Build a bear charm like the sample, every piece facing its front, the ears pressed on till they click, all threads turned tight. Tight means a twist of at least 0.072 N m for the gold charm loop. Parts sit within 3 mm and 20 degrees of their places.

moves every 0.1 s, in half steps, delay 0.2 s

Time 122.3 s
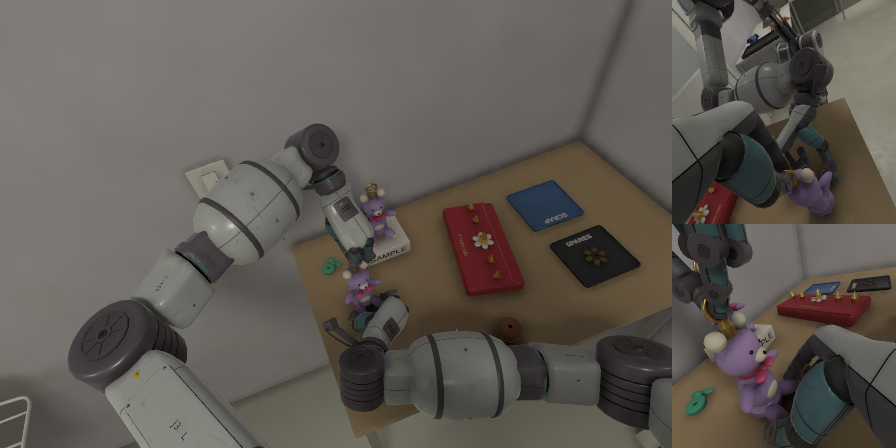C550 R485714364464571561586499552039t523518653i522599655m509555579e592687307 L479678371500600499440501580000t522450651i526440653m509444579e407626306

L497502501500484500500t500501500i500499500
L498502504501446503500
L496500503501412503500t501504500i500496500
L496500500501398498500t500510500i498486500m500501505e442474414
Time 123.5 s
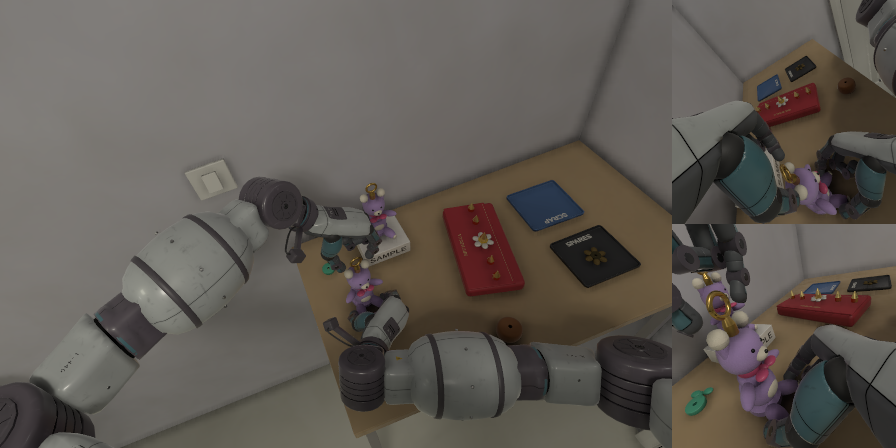C550 R485714364464571561586500552038t524518653i522599655m509555579e592687307 L478678372499600498412498452024t521472653i522408654m509447590e388617274

L500498500503432499500
L500500500503432499500
L500500500502430501500
L500500500502428501500
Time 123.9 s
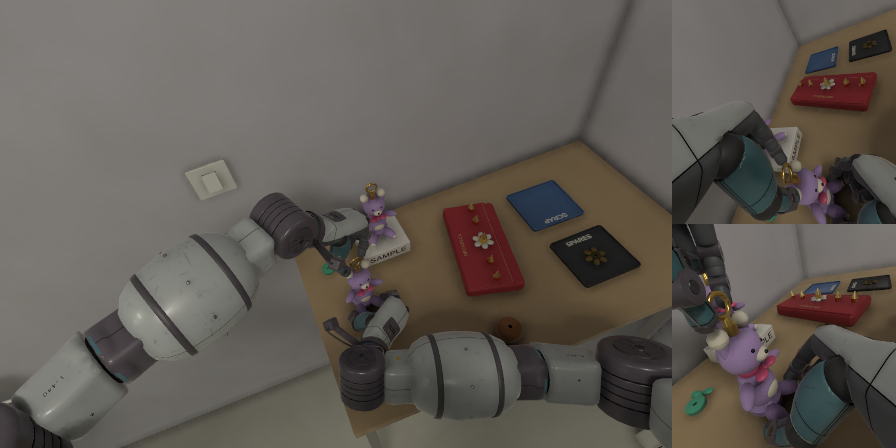C550 R485714364464571561586500552038t524518653i522599655m509555579e592687307 L478678372499600498448498415020t521470653i523414655m508446593e386614268

L500500500502420501500e514514540
L498500499501412503500
L500498500501404503500
L502498501501404503500
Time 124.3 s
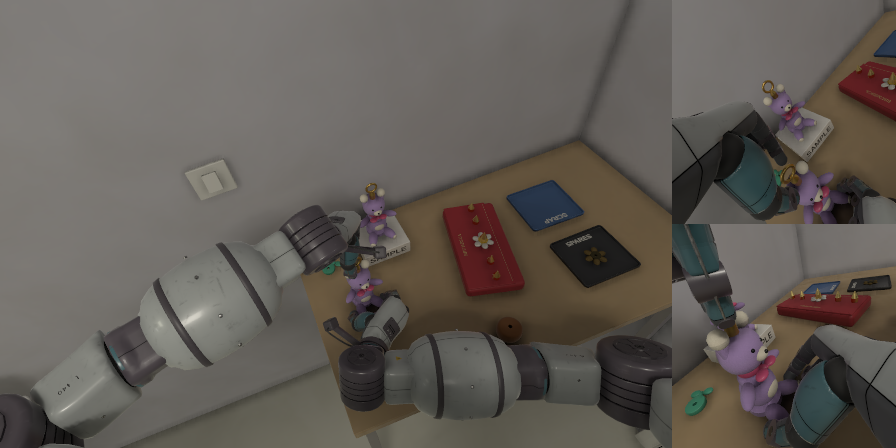C550 R485714364464571561586500552038t524518653i522599655m509555579e592687307 L477678372501600498500498400020t521470653i523414655m508446593e388616273

L502498501500436504500e536526568
L502500501500474504500
hold
hold
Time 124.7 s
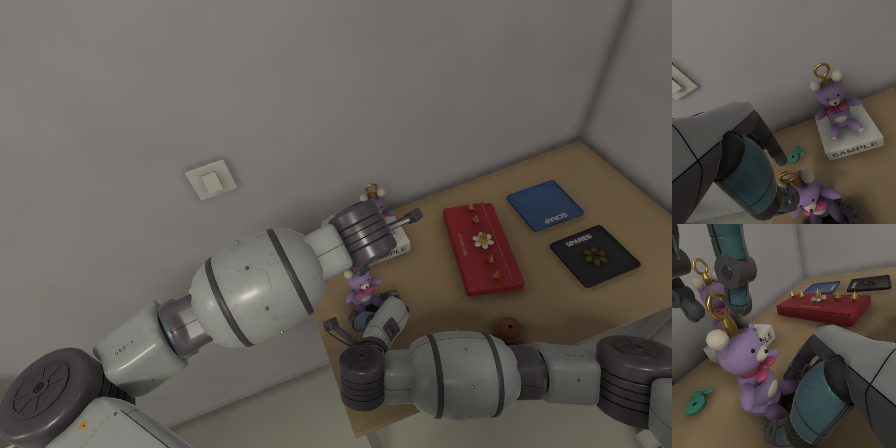C550 R485714364464571561586500552038t524518653i522599655m509555579e592687307 L477678372501600499558499419020t521470653i523414655m508446593e395623288

hold
hold
L500504500500488500500t500497500i500504500
L500508500500476500500t500495500i500506500
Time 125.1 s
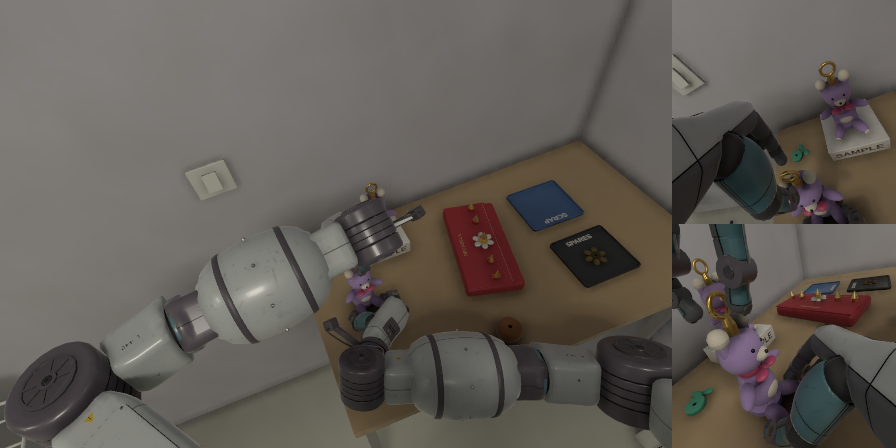C550 R485714364464571561586500552038t524518653i522599655m509555579e592687307 L477677371500600499560500420020t521470653i523414655m508446593e396623290

Lt500495500i500506500
Lt500495500i501506500
L498500499t500496500i501506500
L498502499500510500500t500495500i501506500
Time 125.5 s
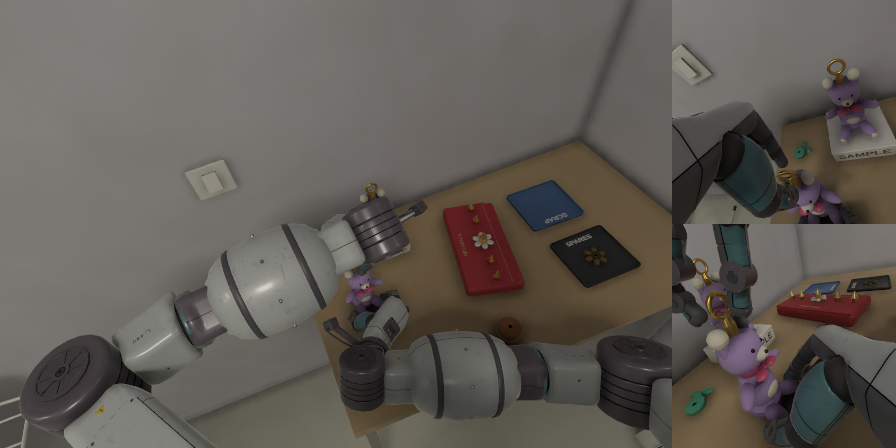C550 R485714364464571561586500552038t524518653i522599655m509555579e592687307 L478679371500600499568500427013t521466653i523419655m508446593e398625293

L499502502498546499500t500495500i501506500
L501500503498584499500t500495500i501506500
L500498500501598498500t500495500i501506500
L500498500502598496500t499495500i500506500
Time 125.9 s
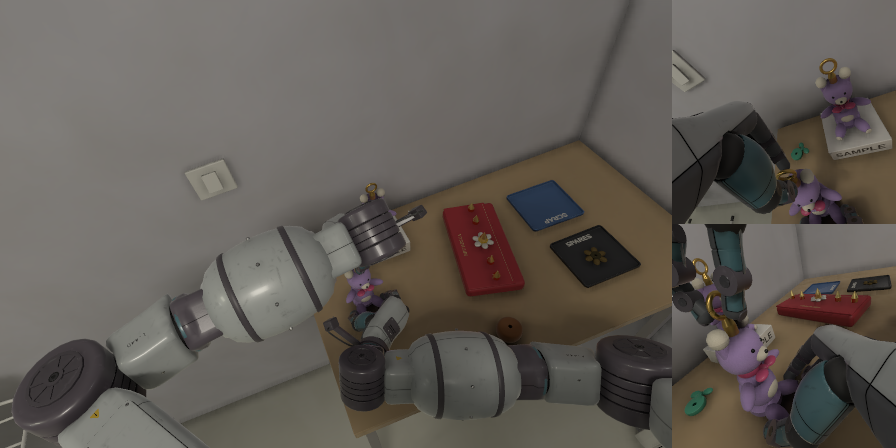C550 R485714364464571561586500552038t524518653i522599655m509555579e592687307 L478679372499600498557499418004t522461653i524426655m508446593e395624289

L502500501502588496500t500499500i500505500
L501500503500578496500t500495498i501506498m500500499
L499500502500574496500t501489496i502511495m501501496
L499500502500572496500t502483494i503515493
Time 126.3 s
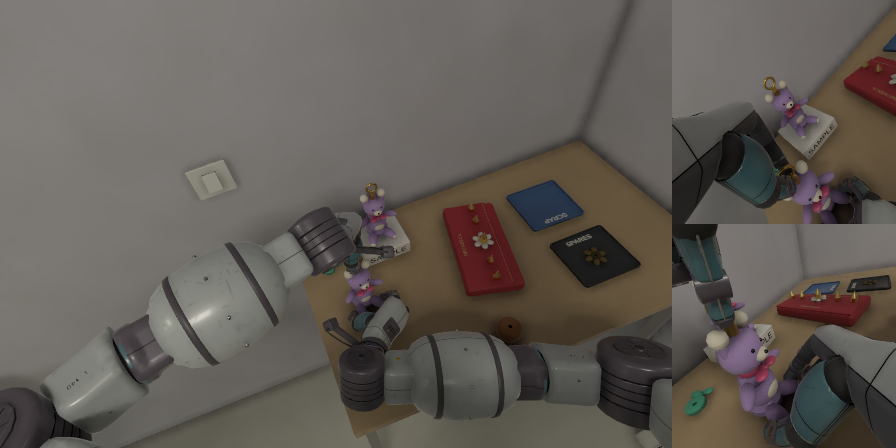C550 R485714364464571561586500552038t524518653i522599655m509555579e592687307 L478679372498600499490498401000t521457654i524432656m508446593e388617273

L499498502500568496500t501487496i502511495m500500496
L502500501500566496500t500495499i501504499m500500496
L502502501499568497500t500495499i501505499m500500496e507504521
L502502501498570499500t500494498i501507498m500500496
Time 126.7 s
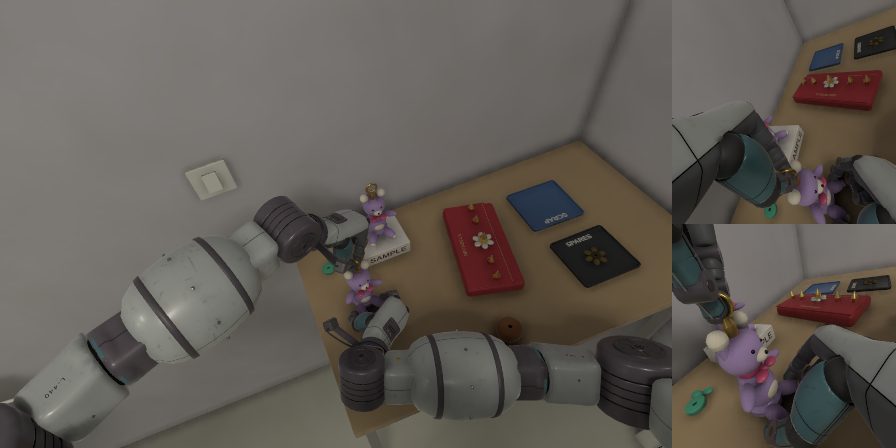C550 R485714364464571561586500552038t523518653i522599655m509555579e592687307 L478679372499600499440498420000t522450651i526439653m509446589e386615269

L501502503498572499500t500492498i501509497m500500496
L502502501498578499500t501490497i501510496m500500496
L500502500498588499500i502511496m500499497e531522569
L500502500498598499500t501488496i502512495m500499497
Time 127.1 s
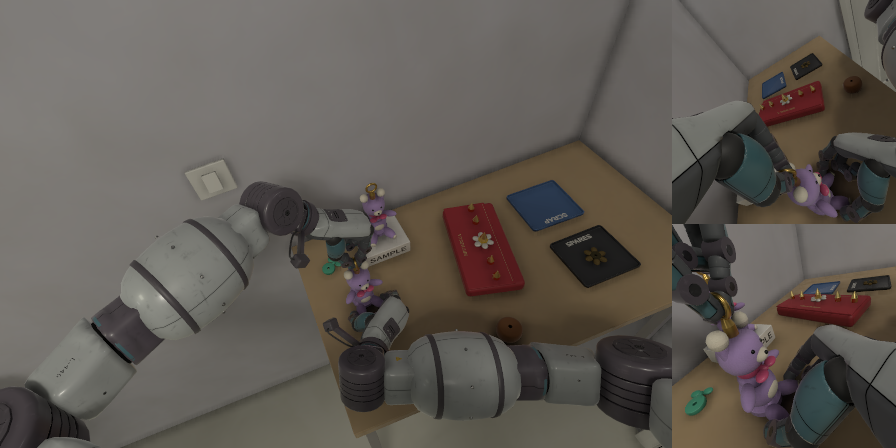C550 R485714364464571561586500552038t523518653i522599655m509555579e592687307 L478678372499600500408499460000t522450652i526438653m509446584e388617275

L503502499498604499500
L503504499497606501500i502513495m500499498e558528595
L500502500496608503500
L500502500496592503500
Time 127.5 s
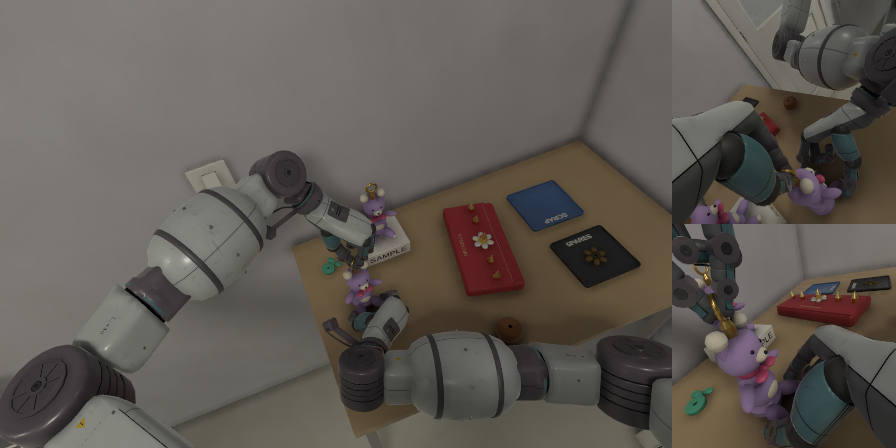C550 R485714364464571561586499552038t523518653i522599655m509555579e592687307 L479678372501600501405500530000t521450652i526438654m509445580e396623291

L500502500496550503500
Lt502487496
hold
hold
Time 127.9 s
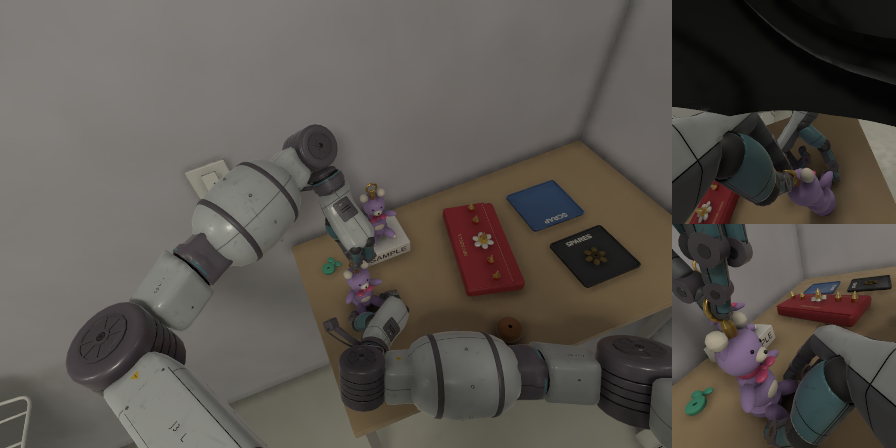C550 R485714364464571561586500552039t523518653i522599655m509555579e592687307 L479678371501600499439501579000t521450652i526439654m509444579e406627305

Lt501494498i500504498m500501505
L500504500500498500500t501501500i499497500m500502509
Lt500506501i498492501m500502509
L499502502500490500500t501509501i498490501m500500508
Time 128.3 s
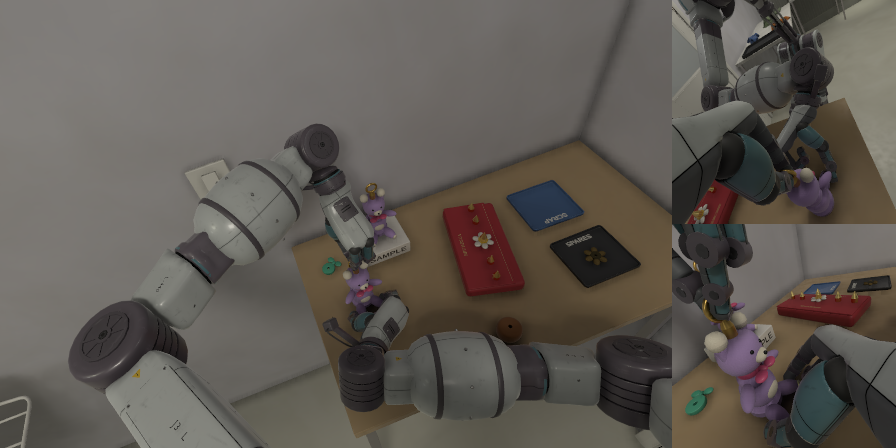C550 R485714364464571561586499552039t523518653i522599655m509555579e592687307 L479678371500600499440501580000t521450652i526438654m509445580e407627306

L499502502502454501500t501512501i498484501m500499505e472486466
L499498502502418501500t500512500i498486500m500499504
L497494501500400500500t500512500i498488500
L497494501501396498500t500509500i499492500
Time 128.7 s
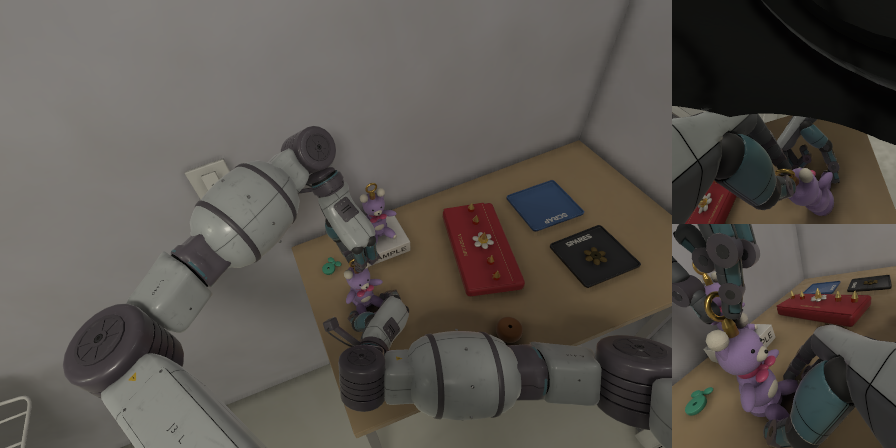C550 R485714364463571561586500552039t523518653i522599655m509555579e592687307 L479679372499600499428500569001t521458653i524427655m509446591e404626302

L499496502504398497500t500505500
L499496502504402497500t500501500
L499496502504410497500
L500496500504420497500
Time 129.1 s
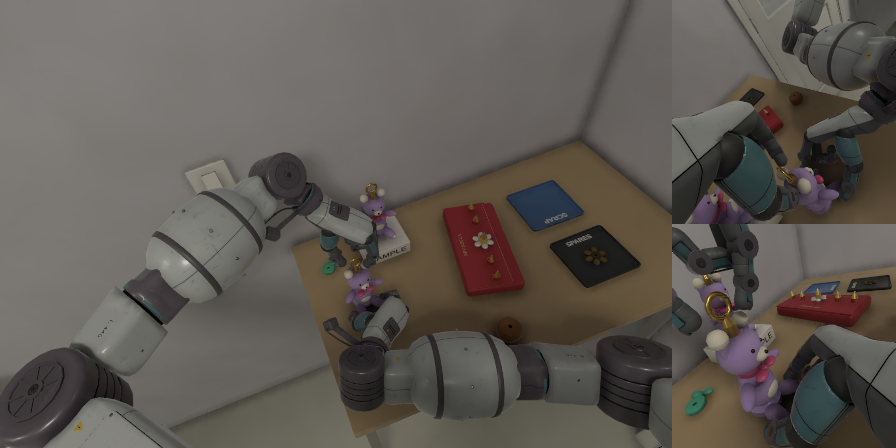C550 R485714364464571561586500552038t523518653i522599655m509555579e592687307 L479678372498600498400498501019t521470653i523415655m509445593e393621285

L500496500504426497500
L500498500503430499500
L498498499503432499500
L498498499503432499500
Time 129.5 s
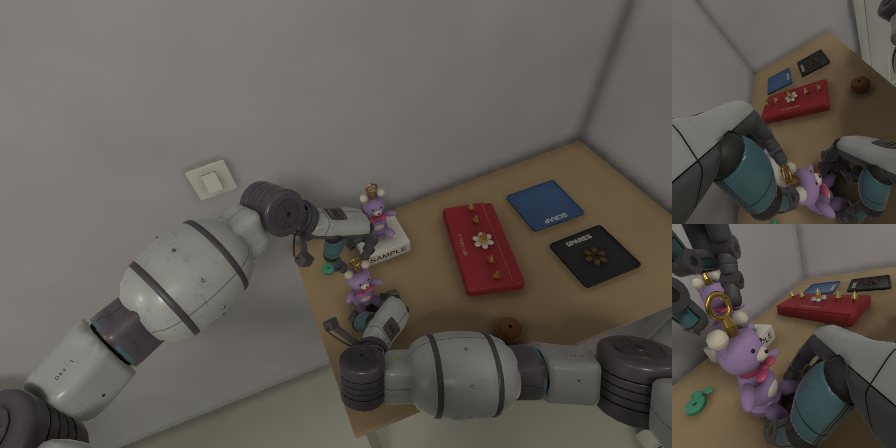C550 R485714364464571561586500552038t523518653i522599655m509555579e592687307 L478678372499600499418498442019t521470653i523414655m509445593e387616272

L500498500502432501500
L500500500502432501500e501498507
L500500500502430501500
L499498502502422501500
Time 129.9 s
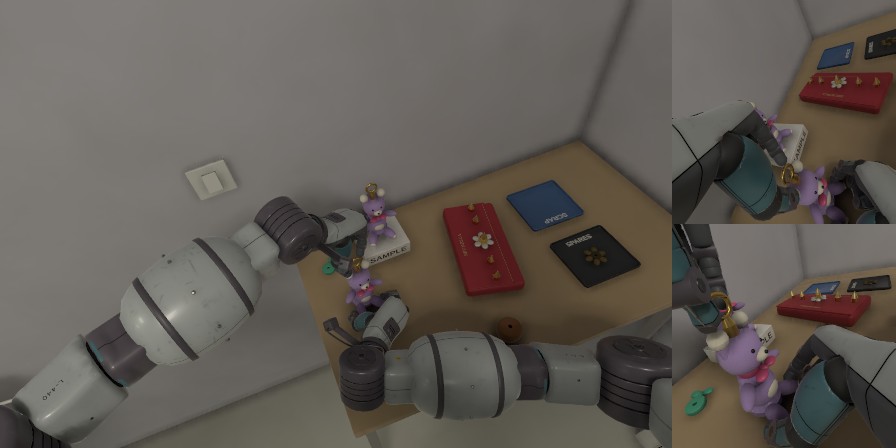C550 R485714364464571561586500552038t523518653i522599655m509555579e592687307 L478678372500600498457498410019t521470653i523414655m509445593e386615268

Rt502522497i501479497 L500500500501414503500
L500498500501406503500
L500500500501402503500e549532597
L502498501500428504500
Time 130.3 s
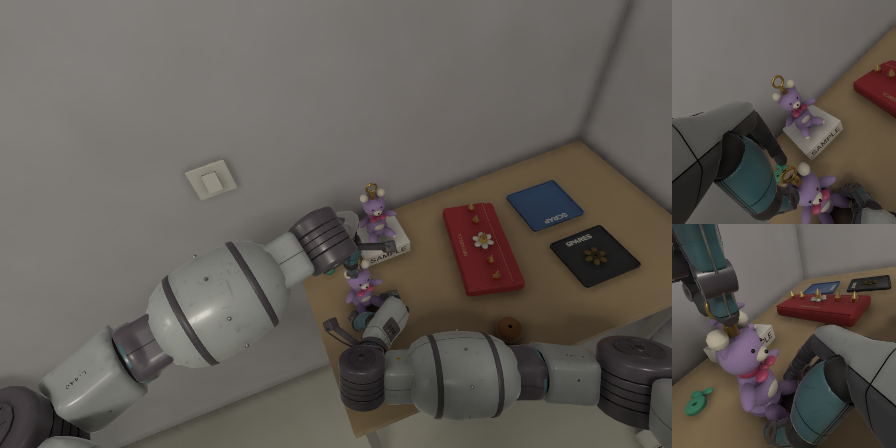C550 R485714364464571561586500552038t523518653i522599655m509555579e592687307 L477678372501600499514499401019t521470653i523414655m509445593e389617276

L502498501500468504500
hold
L498500499499500502500
Lt500499500i500501500
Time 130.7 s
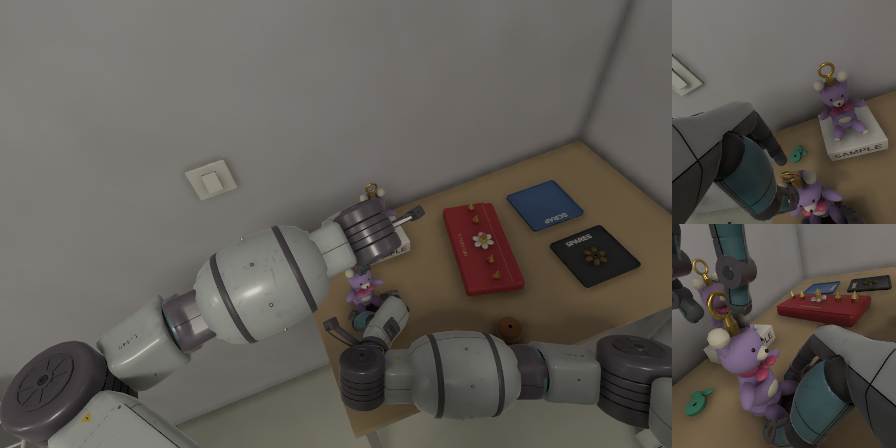C550 R485714364464571561586500552039t524518653i521598654m509555579e592687307 L478678372500600500560500420019t521470653i523414655m509445593e395622289

L501504503t500495500i500504500
L503510504500502500500i500505500
Rt500522497 Lt500495500i500505500
L500504500500504500500t500496500i501505500
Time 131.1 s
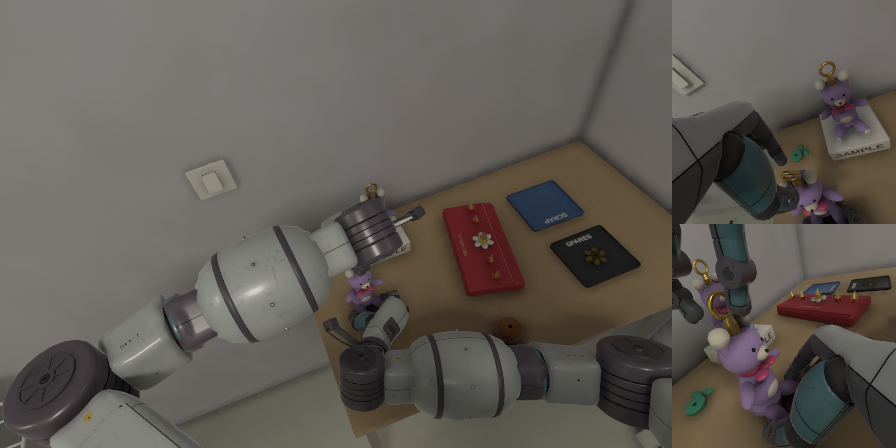C550 R485714364464571561586499552038t525518653i521599654m509555579e592687307 L477678372500600499560500420018t521468653i523415655m509445593e396622290

Lt500496500i501505500
L500500500500504500500t500496500i501505500
L500500500500532500500t500496500i500505500
L501502503498572499500t500496500i500505500
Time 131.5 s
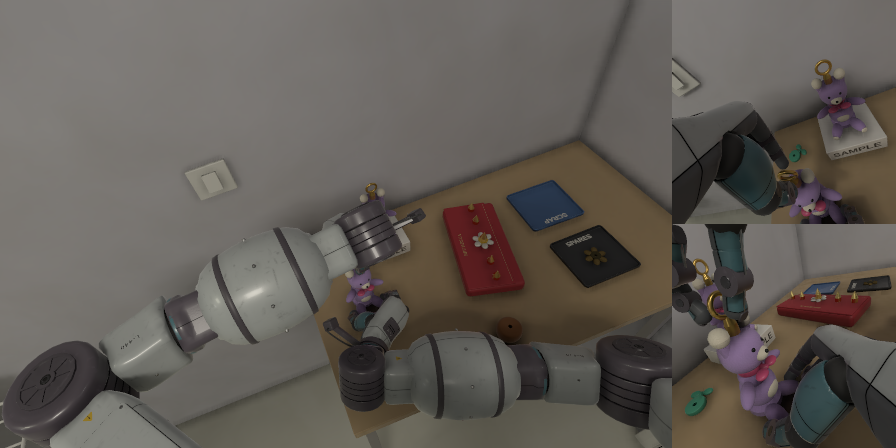C550 R485714364464571561586499552038t524518653i521599654m509555579e592687307 L478679372500600499558500419009t521463653i524422655m509445593e396623289

Rt499522497 L500500500499592497500t500496500i501505500
L498498499502592496500t500496500i501505500
L499498502502586496500t500496500i501505500
L502500505502576496500t499498500i500505500
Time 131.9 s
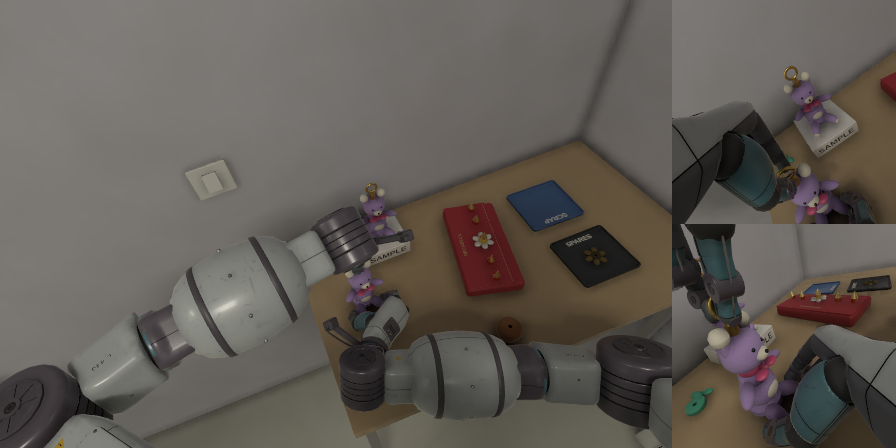C550 R485714364464571561586500552039t524518653i521599654m509555579e592687307 L478679372499600498518498402001t522458653i524428655m509445593e390619279

L502500505502570496500t500498499i500503499
L499500502499568497500t501492497i501508497m500500498
L499500502499568497500t502485495i502512495m500501496
L501500503500568496500t502484495i503514494
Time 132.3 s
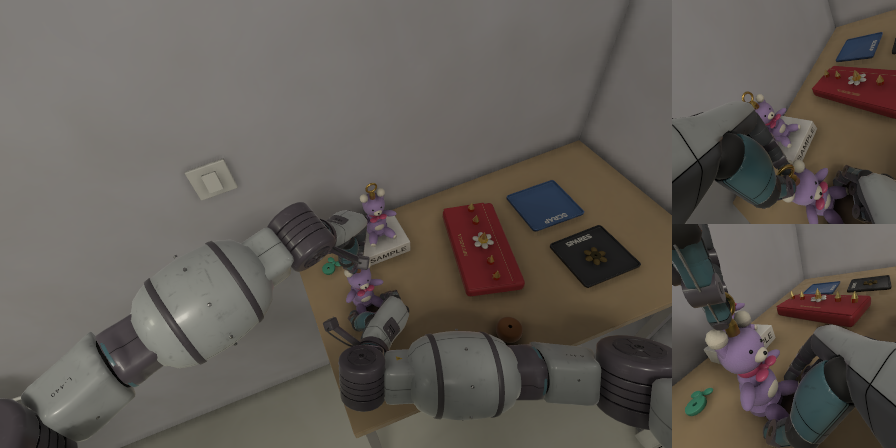C550 R485714364464571561586500552039t524518653i521599654m509555579e592687307 L478679372498600499460499408000t521456654i524432655m509445593e386615269

L501500503499568497500t501491497i502509496m500500496
L501500503498570499500t499498499i500502499m500500496e512508535
L502502501498572499500t499500500i499500500m500500496
L502500501498578499500t499505502i499494502m500500506
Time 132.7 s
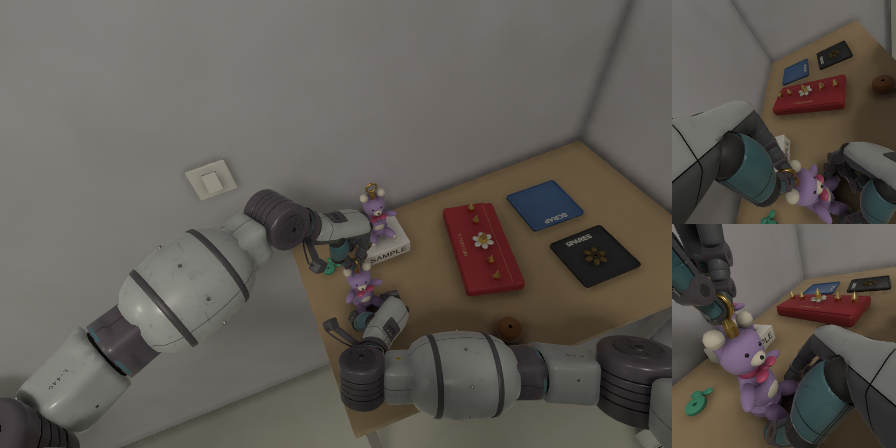C550 R485714364464571561586499552039t523518653i521599654m509555579e592687307 L478679372499600500420499440000t522450651i526437653m509446589e387616271

L502502501498588499500t500499500i500499500m500500505
L502502501498598499500t500499500m500500503
L502502501497602501500t500496499i500503499m500499498e551524592
L502502501497604501500t500497499m500500497
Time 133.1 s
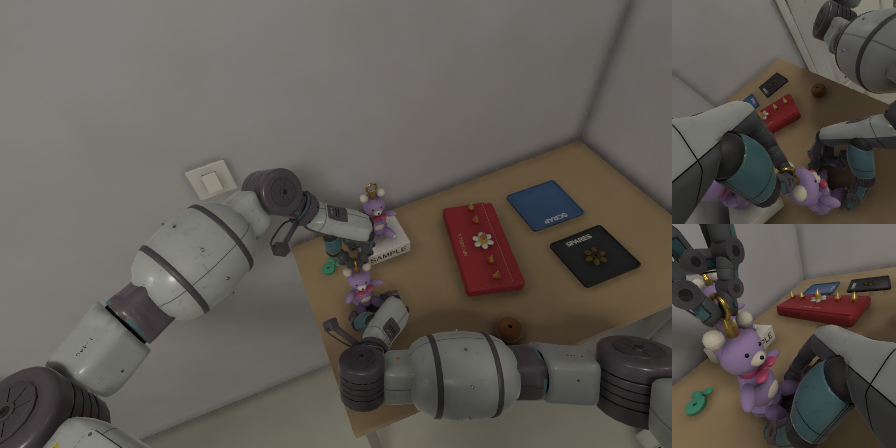C550 R485714364464571561586499551039t523518653i521599654m509555579e592687307 L479679372500600500400500494000t522453653i525434654m509446591e392620282

L503500499497604501500
L503502499496588503500m500500498
L500502500498548504500
L499500502
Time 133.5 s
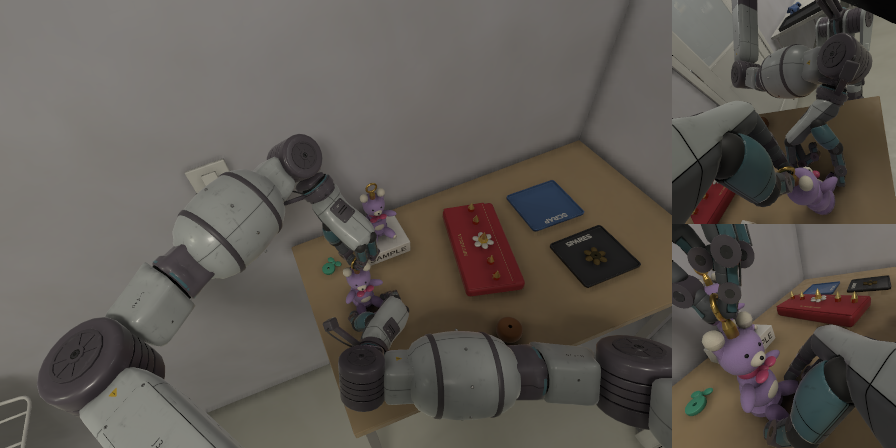C550 R485714364464571561586499552039t523518653i521599654m509555579e592687307 L479679372501600500424501565000t522451652i525434654m509446588e403625300

L497500501
Rt499523496i503479497
Lt500499500i500501500
Lt500499500i500501500
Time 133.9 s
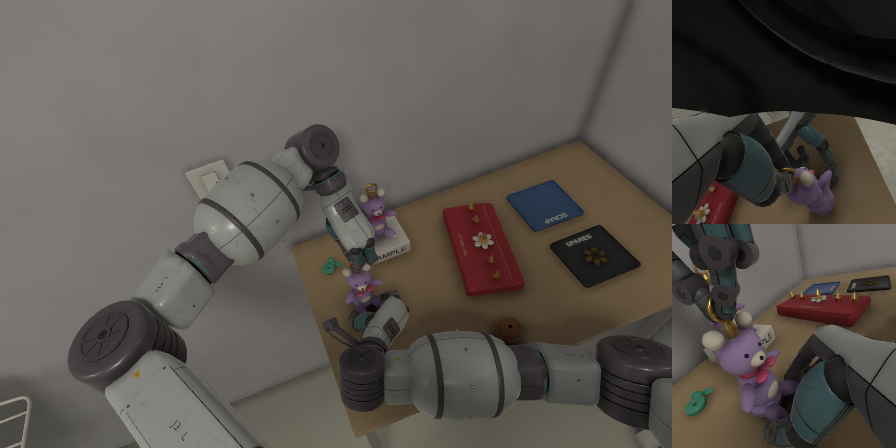C550 R485714364464571561586499551039t523518653i521599654m509555579e592687307 L479679372500600500440500580000t522450652i525435654m509446587e407626305

L500502500500498500500t500501500i500499500
hold
L499502502500482500500t500502500i500498500e490492488
L499502502499442502500t500502500
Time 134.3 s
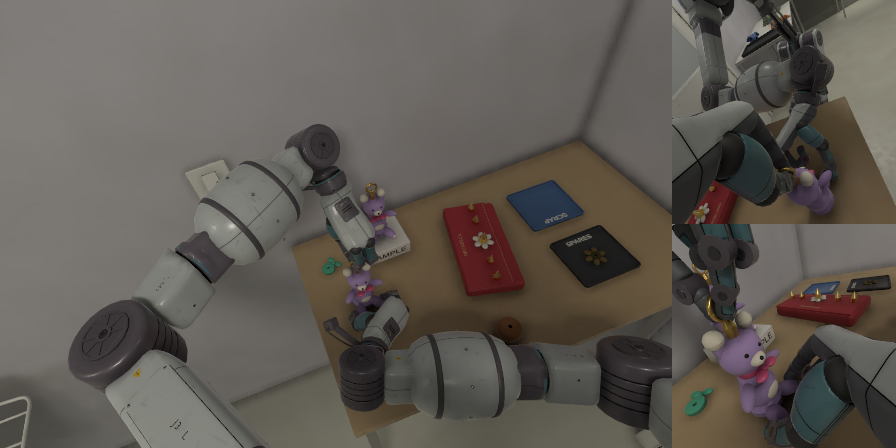C550 R485714364464571561586500551039t523518653i522599654m509555579e592687307 L479679372500600500439500579000t522450652i525434654m509446587e407626305

L497498501500410500500t500505500i499495500
L497498501501398498500t500509501i498489500m500500503e442476414
L497496501501396498500t500513501i498482500m500500504
L499496502501398498500t499514501i497479500m500500503
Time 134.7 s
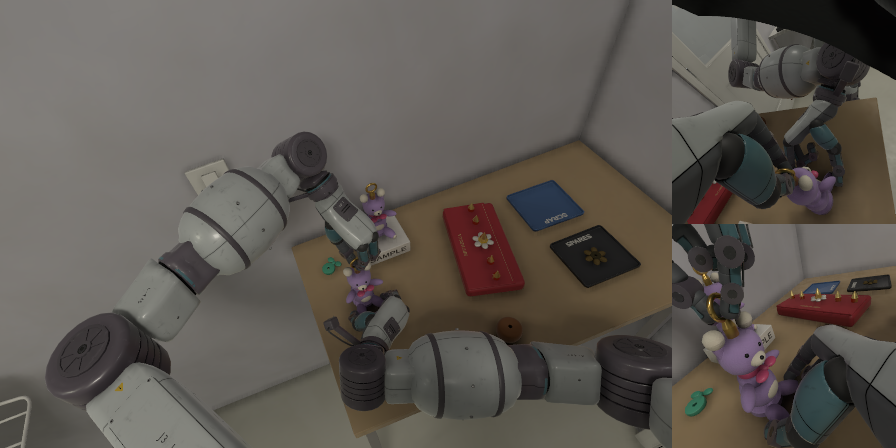C550 R485714364463571561586500552038t523518653i522599654m509555579e592687307 L479679372498600499414499551000t522453652i525432654m509446587e401625298

L499496502504404497500i498487500m500500503
L497496501504414497500i500497501
L498496499504422497500t500502500i500503501m500500502
L500500500503426499500
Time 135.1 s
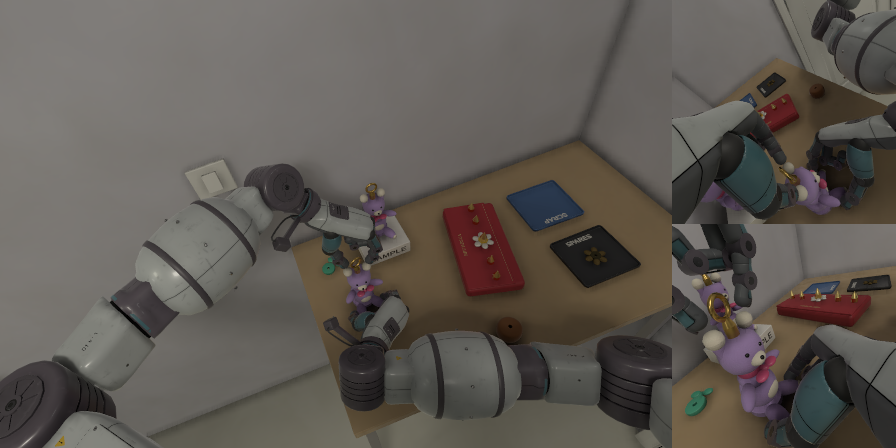C550 R485714364464571561586500552038t523518653i522599654m509555579e592687307 L479678372498600498402498478019t521468653i522411654m509446591e391619280

L500500500503430499500
L500500500503432499500i500501500
L498500499503432499500i500501500
L498498499502432501500
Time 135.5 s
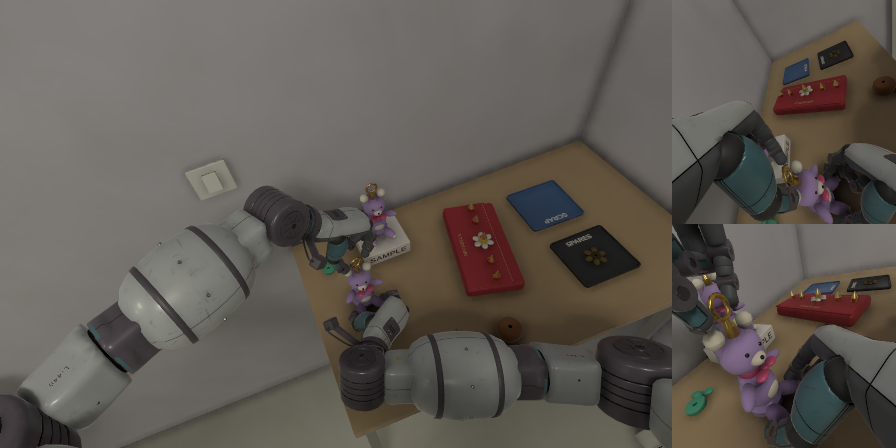C550 R485714364464571561586500552038t523518653i522599654m509555579e592687307 L478678373499600498429498429019t521470653i522413655m509446592e387615270

L498500499502432501500
Rt500522497i502478497 L500502500502428501500e509506527
L500500500499420502500
L500498500501412503500
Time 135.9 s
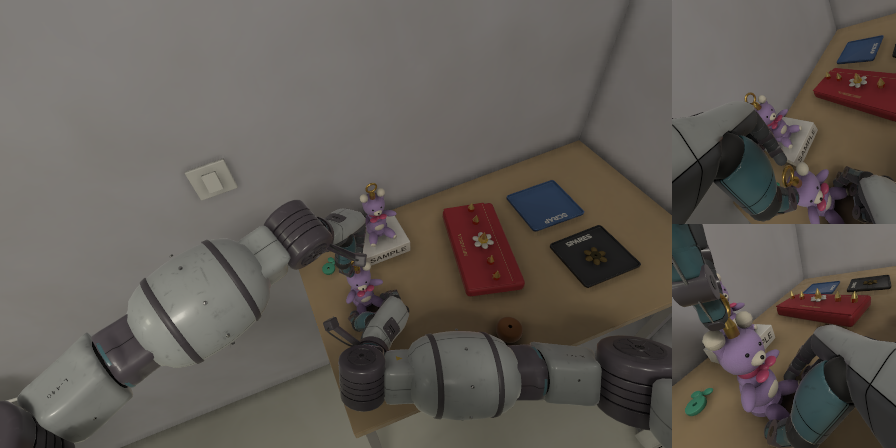C550 R485714364464571561586500551038t523519653i522599654m509555579e592687307 L478678372500600499473499404019t521470653i522414655m509446592e386615270

L500500500501404503500
L500500500500406504500
L500500500500440504500
L500500500500478504500
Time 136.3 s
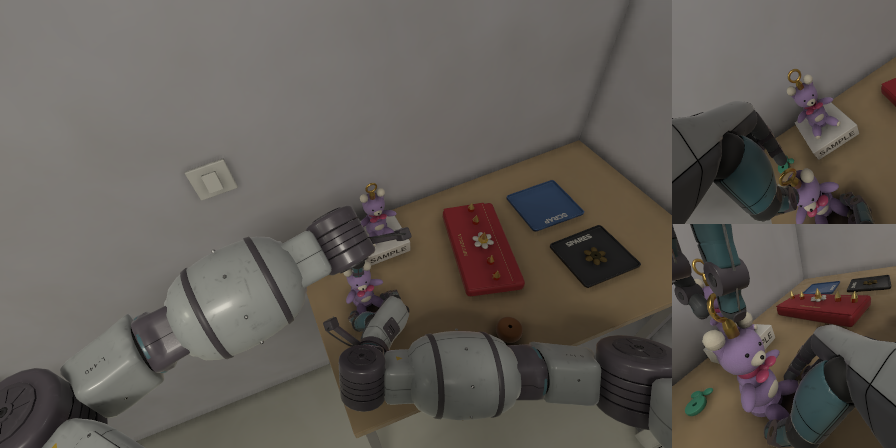C550 R485714364464571561586500551038t523518653i522599654m509555579e592687307 L478678372501600499537499407019t521470653i522414655m509446593e391620282

hold
hold
hold
hold
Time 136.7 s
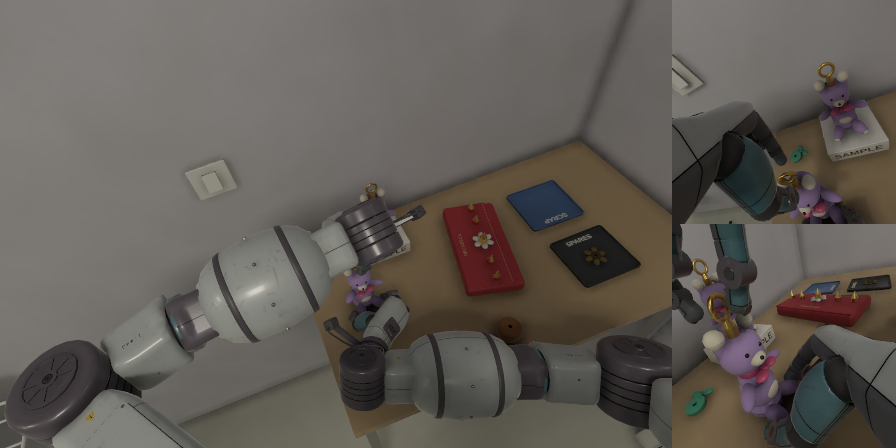C550 R485714364464571561586500552038t523518653i522599654m509555579e592687307 L478678372500600500560500420019t521470653i522414655m509446593e396623290

L495498497498514499500t500503500i500498500
L489494495498528499500
L481490493501538498500
L479492492501542498500
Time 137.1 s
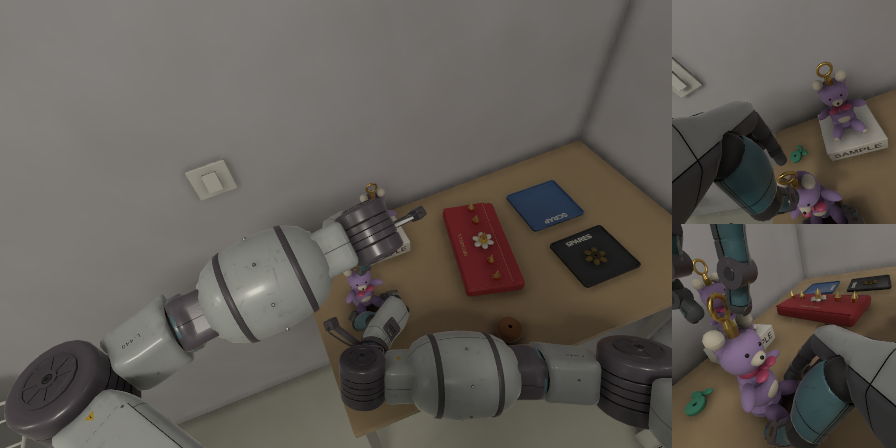C550 R485714364463571561586500552038t523518653i522599654m509555579e592687307 L478678372499600499557499418020t521470653i522414655m509446593e395623289

L481496493501536498500
L487502496501528498500
L494502499501516498500
hold
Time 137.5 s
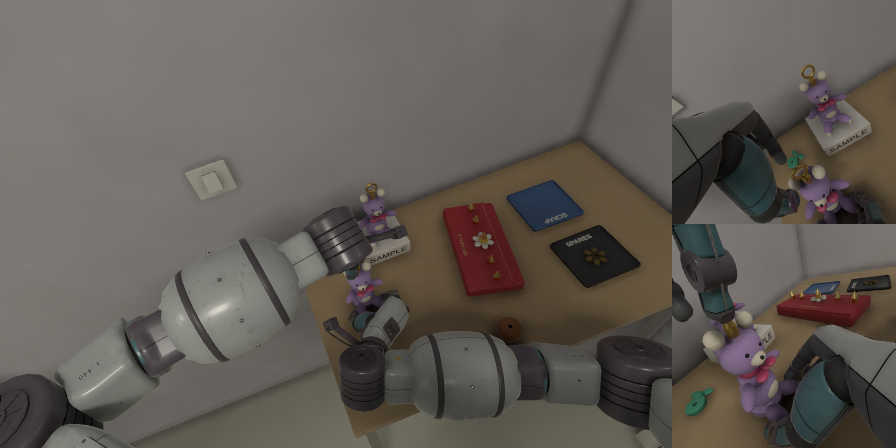C550 R485714364464571561586500552038t523518653i522599654m509555579e592687307 L474676370499600499532499405023t521472653i522412655m509446593e389618277

hold
hold
L498510499t500496500i500504500
L498520499t500495500i500506500
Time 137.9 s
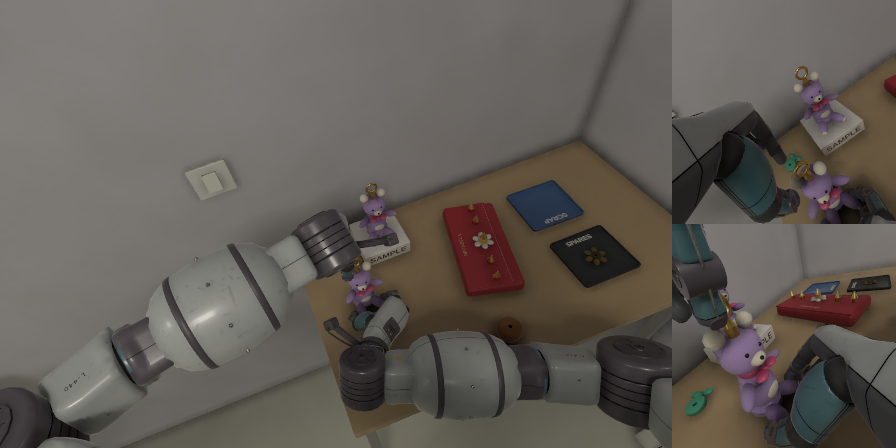C550 R485714364464571561586500552038t523518653i522599654m509555579e592687307 L473676370500600500525500403023t521472653i522412655m509446593e388617273

L499524502
L501524503t501496500i501506500
L499524502t501496500i501506500
L500522500t500497500i501506500
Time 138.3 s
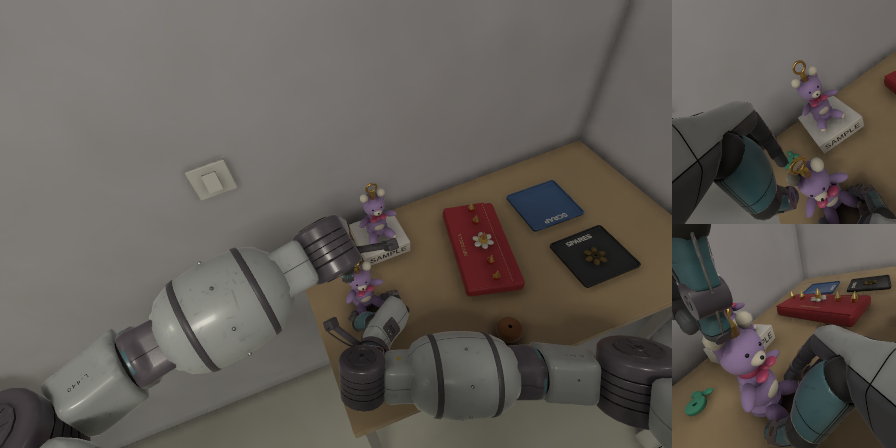C550 R485714364464571561586500552038t523518653i522599654m509555579e592687307 L473680370500600500525500403016t521468653i523417655m509446593e388617273

L500512500t500497500i501506500
Lt500497500i501506500
Lt500496500i501506500
Lt500496500i501506500
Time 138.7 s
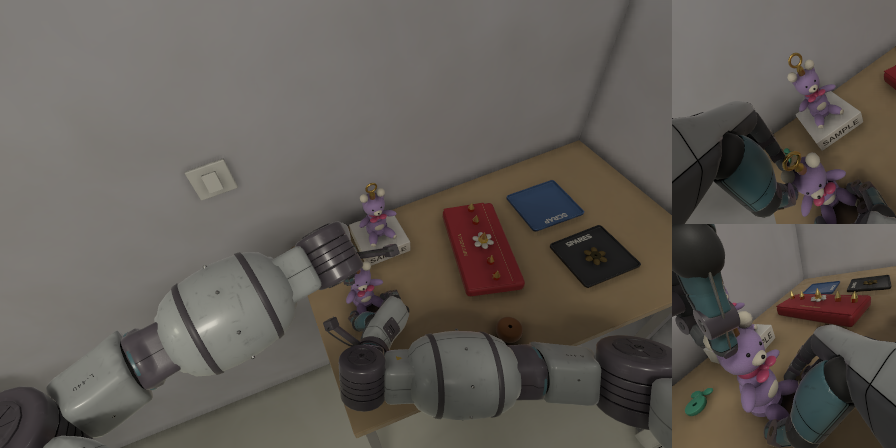C550 R485714364464571561586500552038t523518653i522599654m509555579e592687307 L473684370500600500525500403009t522464653i524425655m509446593e388618274

Lt500499500i500503499
Lt500494498i500507497m500500498
Lt500490497i501510496m500501496
Lt501488497i502511496
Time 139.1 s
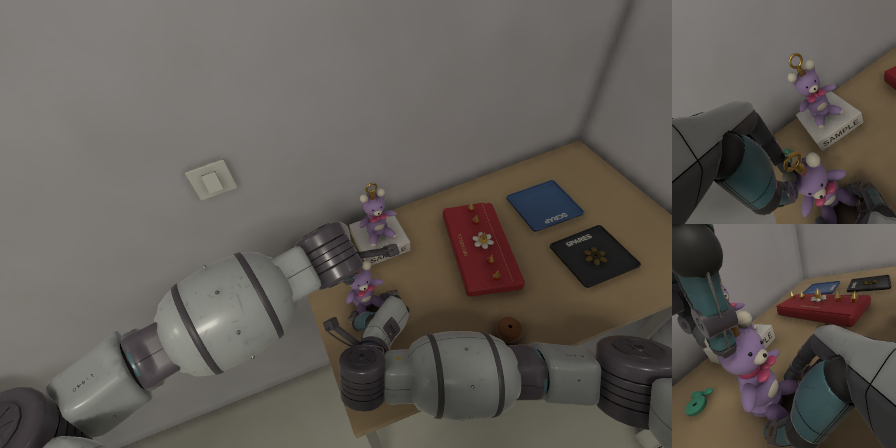C550 R485714364464571561586500552038t523518653i522599654m509555579e592687307 L473683370500600500525500403006t522464654i524428656m509446593e388618274

Lt501488497i502512496m500500496
Lm500500496
Lm500500496
Lm500500496
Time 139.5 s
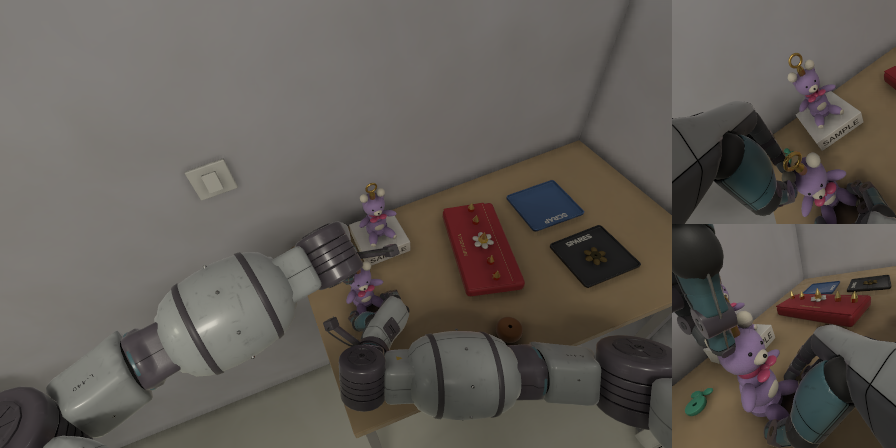C550 R485714364464571561586500552038t523518653i522599654m509555579e592687307 L473684370500600500525500403004t521462653i524428655m509446588e388618274

L500500500500498500500
L500500500500490500500m500500496e506496512
L501500498500484500500
L502500496500480500500m500500497
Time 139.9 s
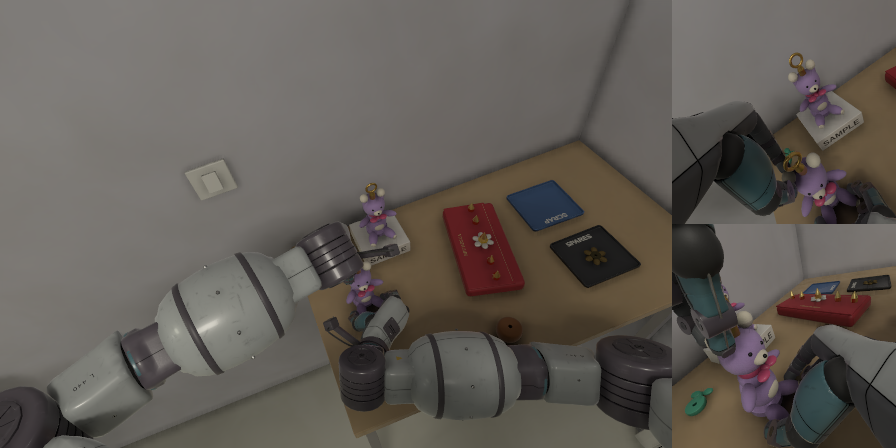C550 R485714364464571561586500551038t523518653i522599654m509555579e592687307 L473684370500600500526500404004t521462653i524428655m509446583e388618274

L502502496499480502500i502511497m500499498
Rt501522496 L502500496499480502500
L502500496500478500500
L502500496500478500500m500499499
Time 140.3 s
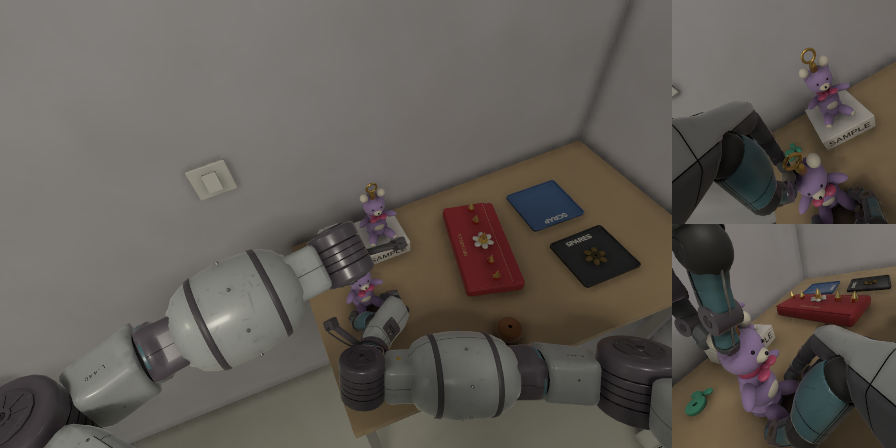C550 R485714364464571561586500552038t523518653i521599654m509555579e592687307 L473684369500600500540500409005t521462653i524428655m509445580e389619277

L502500496499482502500
L501500498499488502500
hold
hold
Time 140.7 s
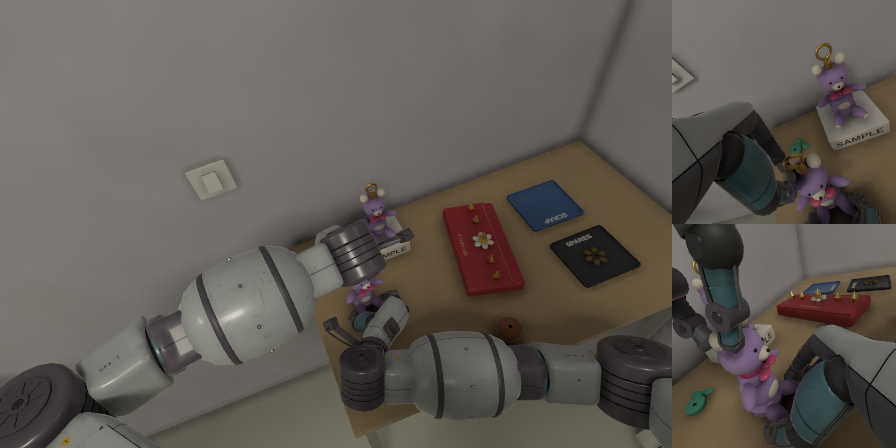C550 R485714364464571561586500552038t523518653i521599654m509555579e592687307 L473683368500600500553500415005t521462653i525428655m509444579e391621281

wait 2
Lt502491498i501508497
Lt500497499i500503499
Lt500501500i500499500
L500500500498502499500
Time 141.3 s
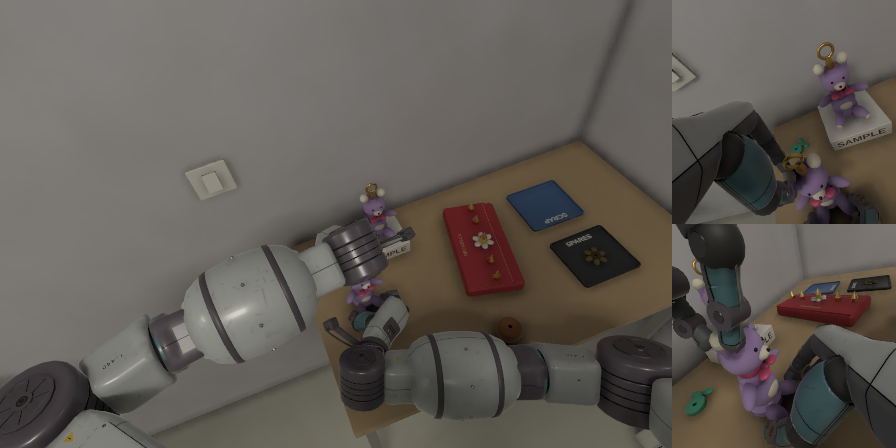C550 R485714364464571561586500552038t523518653i521599654m509555579e592687307 L473683368500600500554500416005t521462653i525428655m509444579e392621282

Lt500501500i500499500
L499500502500498500500t500501500i500499500
Lt500503500i500497500
L502500501500502500500t500506500i499492500m500501503
